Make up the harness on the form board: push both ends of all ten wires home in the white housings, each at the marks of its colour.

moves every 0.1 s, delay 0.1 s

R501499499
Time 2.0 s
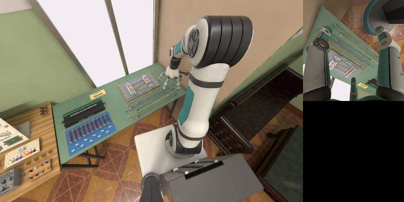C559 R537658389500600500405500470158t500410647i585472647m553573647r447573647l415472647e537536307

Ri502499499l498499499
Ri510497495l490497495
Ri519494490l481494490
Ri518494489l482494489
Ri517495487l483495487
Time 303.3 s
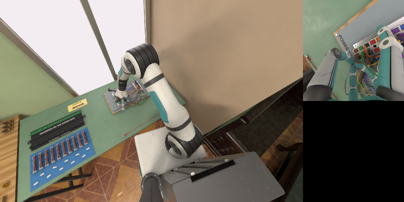C559 R436697365479593471578534553002t500491633i589471645m506507633r493507633l406469644e493564329

R503481496503500498500i505498498
R506468491504500496500l493497495
R507461489505500495500t500505497i502499499m497497497r504496497l494498496
R503461495507500494500t500505496i499500501m496496496r504496496l496498497
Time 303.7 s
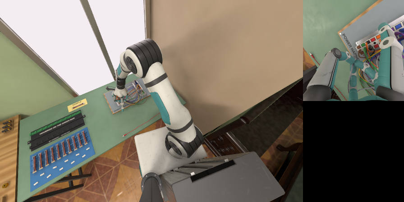C559 R438685362484596476579527555002t500491633i593470643m506507633r494508633l402468641e497555321

R493465507509500492500i497501501r504495496
R483474520509500491500t500506495l499500499
R474487530507500493500i498501501m496495495r505495495
R469497535505500495500
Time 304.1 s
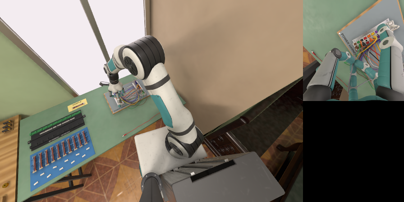C559 R431675370495599489581511557002t500492633i590471644m506507633r494508633l404469642e494554318

R467500536504500496500i499500501m495495495r505494495
R468501535504500496500t500507494
R470506533504500496500m495494494
R476515526502500496500
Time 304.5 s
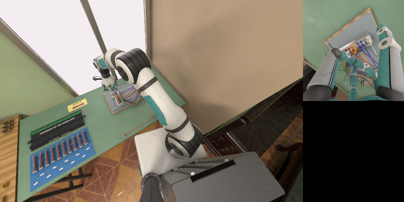C559 R417676386502600494582502557002t500492633i589471645m506507633r494508633l405469643e483570326

R487527514497500496500
R499533506495500496500
R508529505497500498500
R510518505
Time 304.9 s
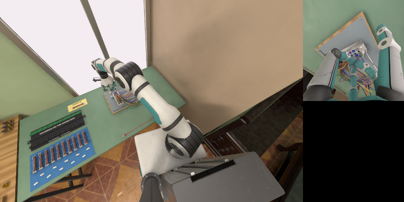C559 R415689390508599489582500557002t500492633i589471645m506507633r494508633l405469643e478587332

R507507502
R503501500500500500500
R501499499
hold
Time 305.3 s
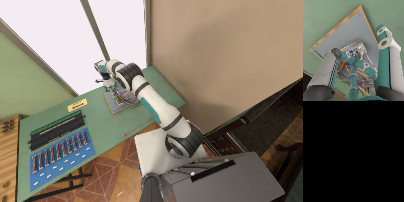C559 R416691391508599489582500557002t500492633i589471645m506507633r494508633l405469643e478588333

R501500501
R500503505
R499506506
R499507504
